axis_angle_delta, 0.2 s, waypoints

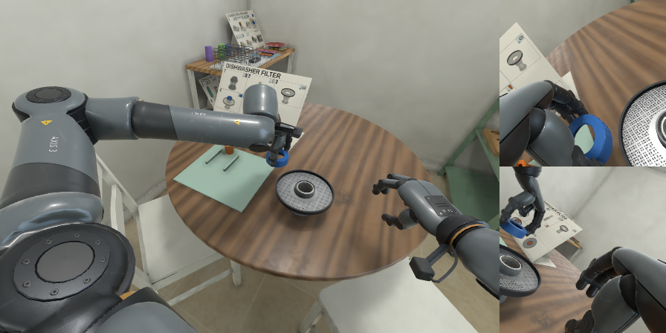R 529 -52 164, 46 31 -83, 68 48 55, 41, tips 17 18 123, 26 76 124, 6 76 124, -13 40 67. L 590 237 141, -1 0 -100, -100 -5 1, 59, tips 17 -9 124, 27 -84 125, 6 -86 125, -14 -42 56. Base. Head 32 41. Camera 121 45 528, 64 40 -66, 53 -85 0

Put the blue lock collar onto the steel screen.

right position: 0.0 0.0 0.0; gripper: 4.1; thumb: 0.0 0.0 0.0; index: 0.0 0.0 0.0; middle: 0.0 0.0 0.0; ring: 0.0 0.0 0.0
left position: -0.6 -2.0 0.1; rotation: 0.05 0.03 1.00 9.0; gripper: 4.4; thumb: 0.3 -3.6 -0.7; index: -0.1 1.6 -0.2; middle: 0.0 2.1 -0.4; ring: 0.0 0.0 0.0
base: 0.0 0.0 0.0
